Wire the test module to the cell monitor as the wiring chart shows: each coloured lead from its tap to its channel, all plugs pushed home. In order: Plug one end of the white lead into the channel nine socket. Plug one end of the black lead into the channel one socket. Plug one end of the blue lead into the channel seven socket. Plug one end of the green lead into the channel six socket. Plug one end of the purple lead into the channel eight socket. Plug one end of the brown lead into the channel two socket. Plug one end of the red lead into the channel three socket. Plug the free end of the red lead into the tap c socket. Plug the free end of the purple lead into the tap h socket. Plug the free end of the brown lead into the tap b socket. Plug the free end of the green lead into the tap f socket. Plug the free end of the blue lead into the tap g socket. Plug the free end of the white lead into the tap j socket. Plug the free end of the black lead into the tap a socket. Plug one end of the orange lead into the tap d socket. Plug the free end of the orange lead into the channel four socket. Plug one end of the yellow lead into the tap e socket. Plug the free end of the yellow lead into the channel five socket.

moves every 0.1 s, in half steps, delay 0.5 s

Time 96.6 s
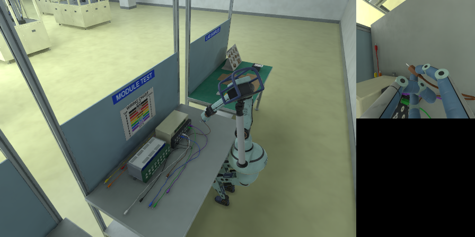C537 R557811652478581554530558425017t500527601i511502644m489502644e629700597

R453506442497462499500
R452508445497462499500
R450514445497464499500
R448522455498476501500
R449530468498488501500
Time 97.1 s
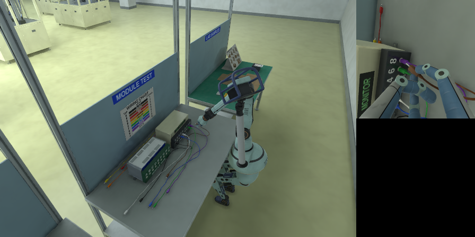C537 R544812635462582542556557440017t500528600i511502644m489502644e630700599

R461534486
R475532502498498501500
R488520507
hold
hold
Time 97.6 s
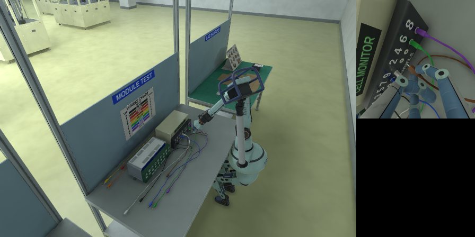C537 R530816621452583529571556457017t500527601i511502644m489502644e622701601

hold
hold
R493498503
R487496506499500498500
R488496507
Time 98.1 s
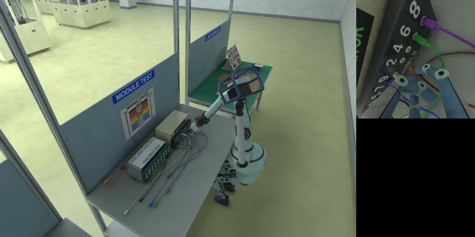C537 R525821621452583528571556458017t500528600i511502644m489502644e612704602

R492498506
R491500504
R491500504
hold
hold
